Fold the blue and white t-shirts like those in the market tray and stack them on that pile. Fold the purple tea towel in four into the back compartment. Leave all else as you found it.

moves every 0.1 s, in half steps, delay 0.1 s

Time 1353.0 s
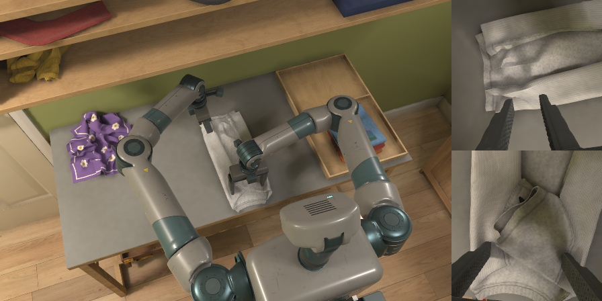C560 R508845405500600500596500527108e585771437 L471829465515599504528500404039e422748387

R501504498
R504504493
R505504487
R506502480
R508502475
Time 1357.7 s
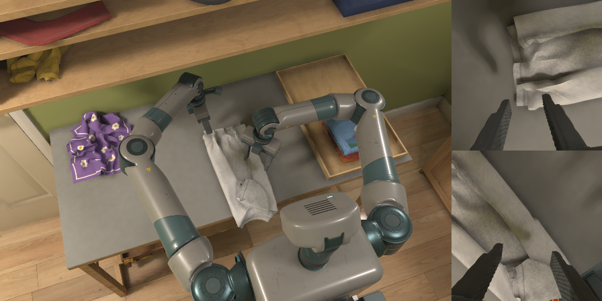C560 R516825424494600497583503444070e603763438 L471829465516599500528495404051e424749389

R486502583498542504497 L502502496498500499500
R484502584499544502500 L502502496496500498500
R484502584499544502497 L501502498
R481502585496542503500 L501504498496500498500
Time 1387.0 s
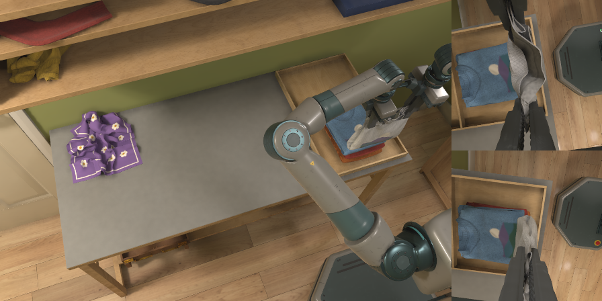C560 R638777438488599498527501404007e730703436 L607777429515599505527501404008e526719380

R498552487494500499500 L496554487
R499554497494500499500 L497554496492500498500
R499552506492500498500 L499552506492500498500e499530520
R495546518492500498500 L497544519490500497500
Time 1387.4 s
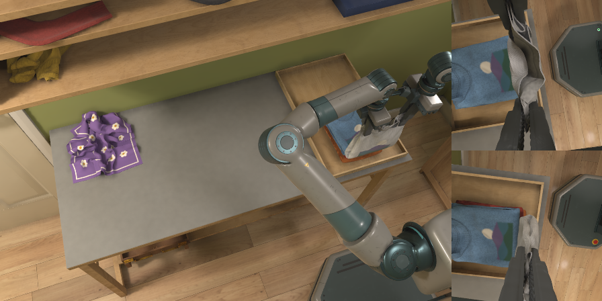C560 R637786437489599495527498404007e729708439 L607786428516599502527498404008e524724382

R491536531490500497500e480534526 L493536530490500497500
R488528541490500497500e478534525 L488526541490500497500
R487522547488500496500e476534524 L485522546488500496500
R487520547488500496500 L486518549488500496500
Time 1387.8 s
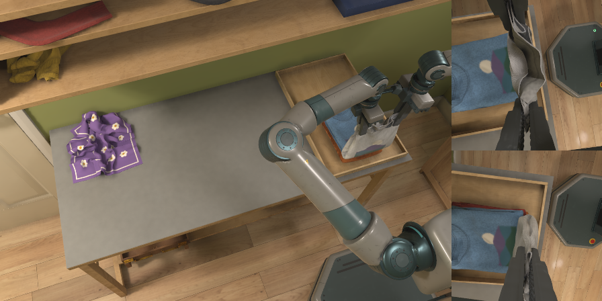C560 R635792443491599489527492404007e725713443 L605792434517598496527492404008e525728386

R488516545490500497500 L488518545490500497500
R492512532494500499500 L492512532494500499500
hold
hold
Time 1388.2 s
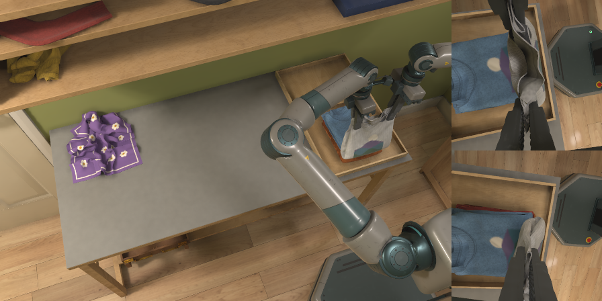C560 R634794449492598484526487404007e723717446 L603794441519598492526487404008e527732390

hold
hold
hold
hold
hold
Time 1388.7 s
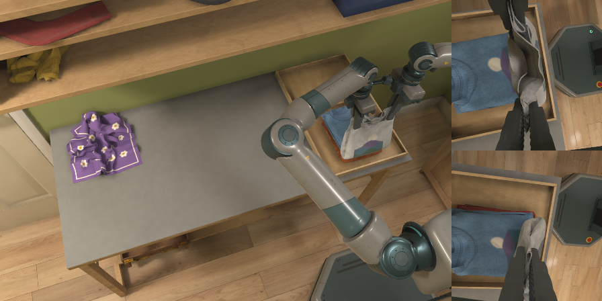C560 R634794449492598485526487404007e723717446 L603794441519598492526487404008e527732390

R501498498
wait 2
R495506513495500497500 L497506514496500500500
R492516529492500498500 L492516529492500498500
R487524543488500496500 L489524544490500497500
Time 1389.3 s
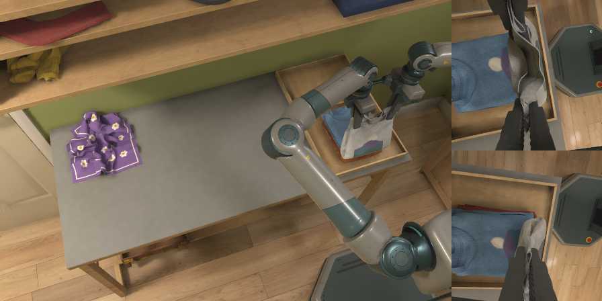C560 R633795451492598483526486405007e721718447 L603795442519598491526486405008e528733391

R488528545488500496500 L487530547488500496500e521528533
R489530544488500496500 L489530544490500497500
R490530540490500497500 L489530539490500497500
R490532537488500496500 L490530537488500496500
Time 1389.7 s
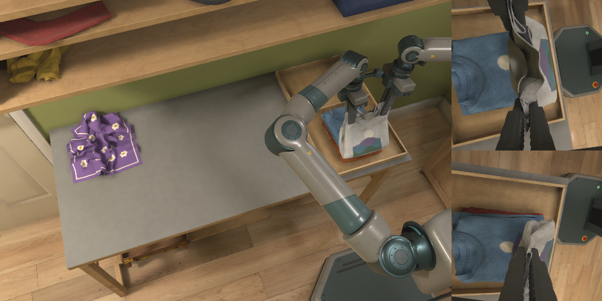C560 R631800459494597476526479406007e716725450 L601800450521597484526479406008e531737396

R490534537487500495500 L490532537486500497500
R490536537484500496500 L490536537484500496500
R491538536484500496500 L489538535484500496500
R491538534484500496500 L491538534484500496500
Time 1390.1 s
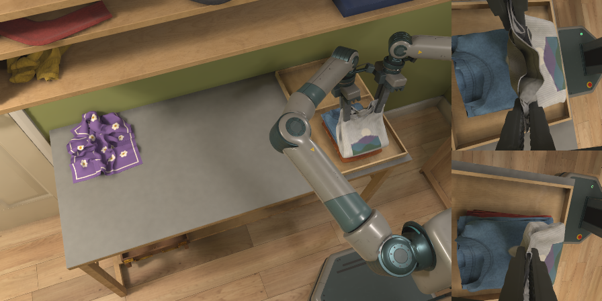C560 R629806465496595468526470408007e710732453 L599806457523594476525470408008e536743402

R491538531487500495500 L492538532487500495500
R492540529487500495500 L492540529486500497500
R492542528487500495500 L492542529487500495500
R492544528486500497500 L492544528486500497500e547538536
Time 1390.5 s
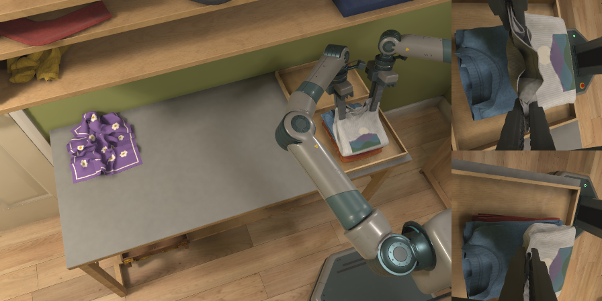C560 R628812470498592460525462411007e703741455 L598812462525591468524462411008e542749407

R493544526487500495500 L493546526486500497500
R494546524487500495500 L494546524486500497500
R493546521487500495500 L493544521488500496500
R495540518490500497500 L493540517490500497500
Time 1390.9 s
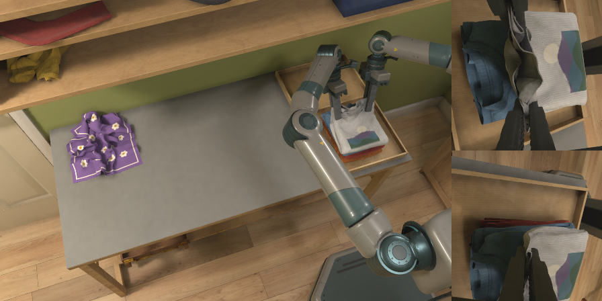C560 R626820475500588453524455414007e695750456 L596820467527588461523455414008e549756413

R496532512492500498500 L496530512492500498500
R500518504 L499518506
hold
hold
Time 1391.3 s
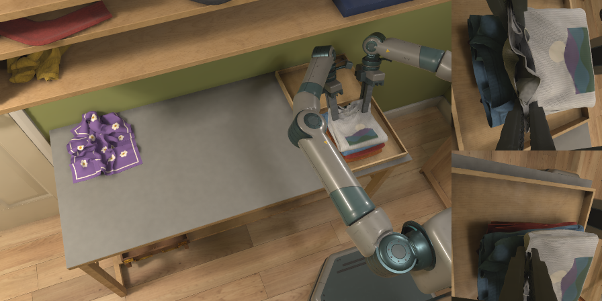C560 R626824477501587450523451416007e691754456 L596824469528586458523451416008e552760415

hold
hold
hold
hold
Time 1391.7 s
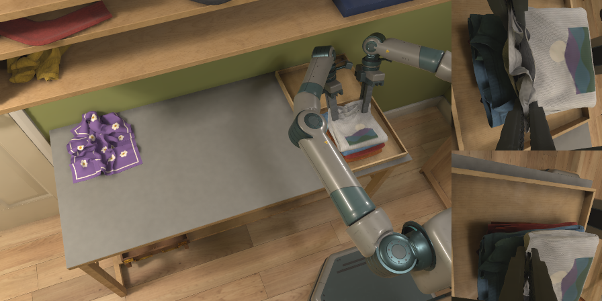C560 R626824477501587450523451416007e691754456 L596824469528586458523451416008e553760415

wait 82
R505496496500500500506 L501496494500500500505
R505494494500500500526 L504494493500498500525
R505488496 L504488493
R503480499501500498503 L501482498502498501504
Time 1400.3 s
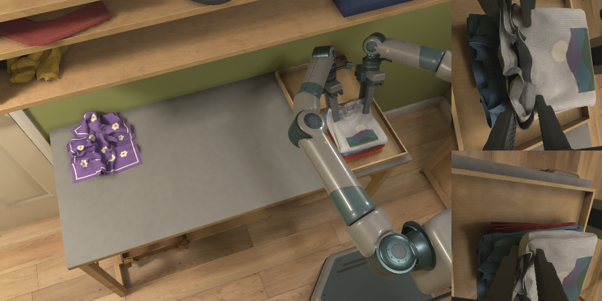C560 R626824477501587450523451416033e692754456 L596824468528586458523451416033e552759415

R498478508503500499500 L499478506504500502500
R495478518504500500500 L493478517
R492480529506500501500 L492480529506500501500
R489482539508500502500 L488482541508500502500
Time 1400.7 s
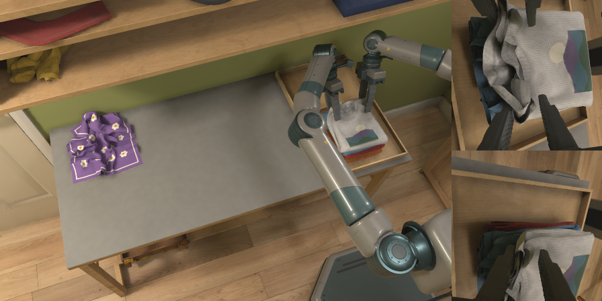C560 R626821478501587451523452415037e689753455 L595821470527587459524453415037e554758415

R488482545510500503500 L489482546510500503500
R487482547513500505500 L487482547513500505500
R489482548518500505500 L487480547517500507500
R488480545520500506500 L488478545521500507500e527480509
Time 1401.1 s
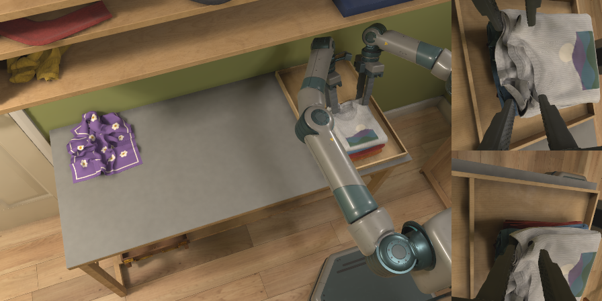C560 R624818486500590456524457413037e683753454 L593818478526590464525458413037e559757418

R491476534526500507500e503468495 L491474536525500508500e496470495
R493472521529500508500 L493472521529500508500e465460480
R499468506534500509500 L496470507533500510500
R502468496535500511500 L500470496534500509500
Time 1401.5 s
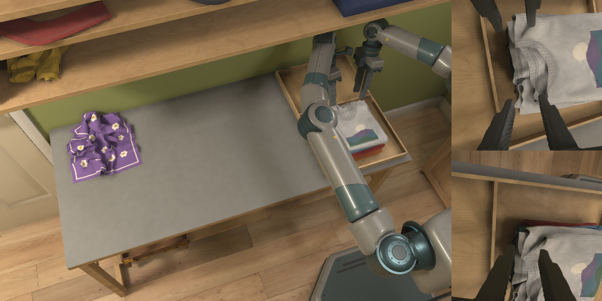C560 R622815492497595469525471408037e688745454 L592815484522595477526471408037e555750415

R504476488531500509500 L504476488531500509500
R507482483527500509500 L507482483526500507500
R509490473523500508500 L509488473524500506500
R511492465520500508500 L511492465522500505500
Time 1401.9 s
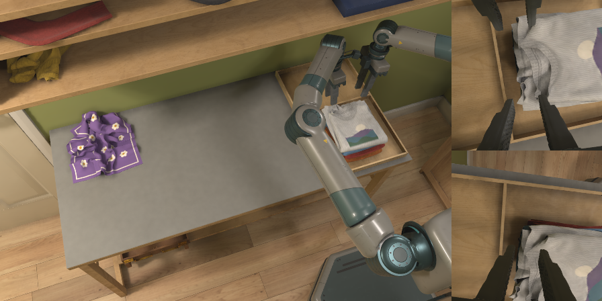C560 R622811491492599486526489404037e700735453 L592811482517598493527489404037e544744408

R513492453519500507500 L513492453521500504500e448476457
R514492447519500507500 L517494446520500506500
R515496449515500506500 L515494449516500504500
R513496457513500505500 L513498457512500504500
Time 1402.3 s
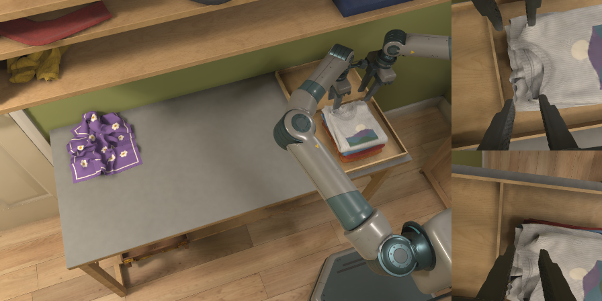C560 R624811484488599498526501404037e710728451 L594810475514599505527501404037e536740400

R509498473 L508498472506500501500
hold
hold
hold
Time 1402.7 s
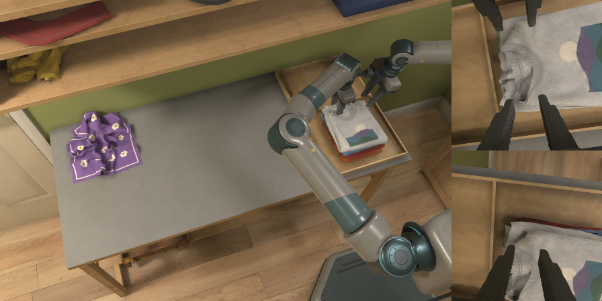C560 R625810480487599502526506404037e713726451 L595810471513599510527506404037e533739398

hold
hold
B500502500
B500507500
B500513500
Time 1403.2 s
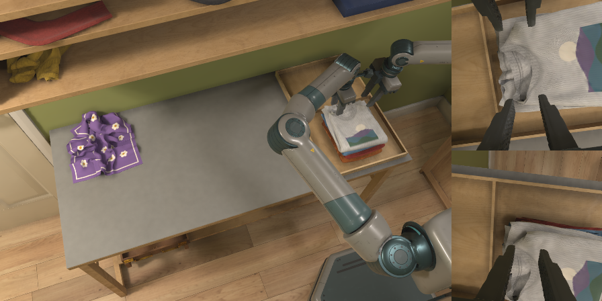C560 R625810480487599502526505404037e712726450 L595810471513599509527505404037e532739398

R497498496 B500518500
B500523500
B500528500
B500533500
